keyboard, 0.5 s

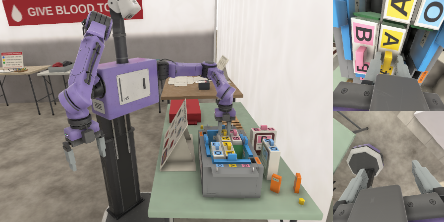R -279 401 636, 0 100 0, -69 0 -72, 94. L 267 524 1030, 1 100 1, -100 0 8, 31. Base. Camera 724, -2 36 93, 100 5 0

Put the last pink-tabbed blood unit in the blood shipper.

L> d1 r27 w1
